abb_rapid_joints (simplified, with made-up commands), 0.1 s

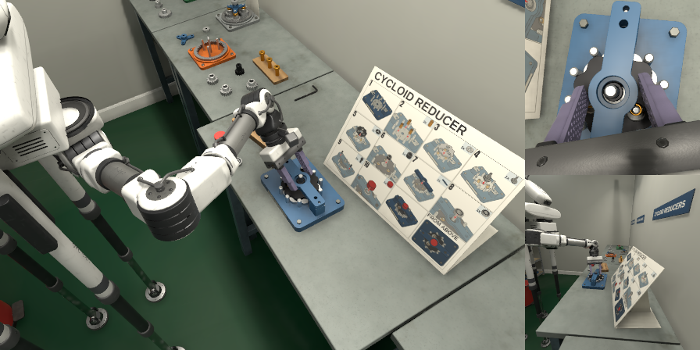R joints 72 103 -94 120 69 -94 -66, 700 -205 66, 22 -51 -83, -92 -40 0, 55. Torso joints 595. Base. Camera 411 -754 846, 21 60 -77, 90 -42 -9
MoveAbsJ [72.5,103.3,-93.7,120.1,68.6,-94.2,-65.7], v10, fine, tool0;
g_MoveTo 54.6;
Set_torso [595.3];
Set_base [0.0,0.0,0.0];

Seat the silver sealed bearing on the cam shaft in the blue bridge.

MoveAbsJ [72.5,103.4,-93.4,120.1,68.8,-94.3,-65.8], v20, fine, tool0;
g_MoveTo 54.1;
Set_base [-0.1,-0.2,0.0];
